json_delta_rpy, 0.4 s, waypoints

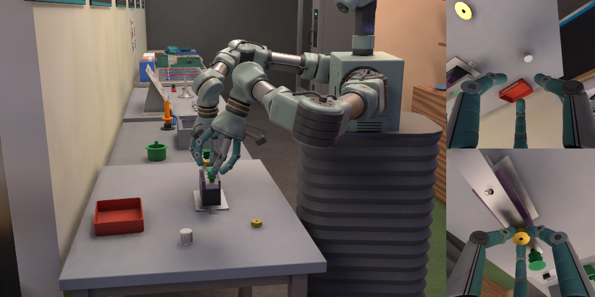R 494 62 120, 2 -10 -100, 65 -75 9, 23, tips 0 -18 145, 16 10 146, -18 12 147. L 447 345 190, 38 12 -92, -21 98 4, 54, tips 0 35 147, 30 -17 146, -30 -17 146. Base. Camera 312 1574 579, 9 -96 -27, -100 -9 -1

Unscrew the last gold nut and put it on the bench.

{"right": {"position": {"x": -1.8, "y": -1.6, "z": 0.7}, "rotation": {"roll": 1.1, "pitch": 5.7, "yaw": 54.0}, "grip": 0.06, "thumb": {"thumb_x": 0.0, "thumb_y": 6.9, "thumb_z": -2.3}, "index": {"index_x": -12.0, "index_y": -5.4, "index_z": -5.8}, "middle": {"middle_x": 11.1, "middle_y": -7.3, "middle_z": -5.5}}, "left": {"position": {"x": -0.1, "y": 0.0, "z": 0.3}, "thumb": {"thumb_x": 0.0, "thumb_y": 0.1, "thumb_z": 0.0}, "index": {"index_x": 0.1, "index_y": -0.1, "index_z": -0.1}, "middle": {"middle_x": -0.1, "middle_y": -0.1, "middle_z": -0.1}}, "base": {"forward": -0.1, "left": -0.2, "turn_left": 0.0}}
